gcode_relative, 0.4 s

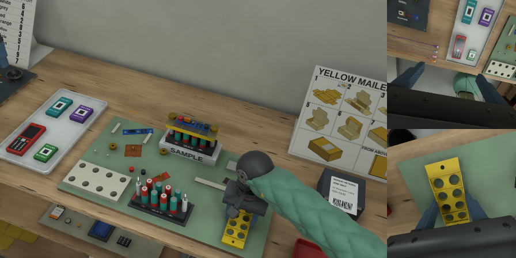R 709 -282 835, 0 0 -100, 2 100 0, 57. L 748 477 1112, 0 0 -100, 0 -100 0, 110. Camera 122 -286 1689, 70 19 -69, 33 -94 7

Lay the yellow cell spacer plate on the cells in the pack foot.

T1 G91 G1 X-0.8 Y1.0 Z22.7 A0.0 B0.1 C0.0 S47.5
T2 G91 G1 X0.4 Y0.0 Z-0.2
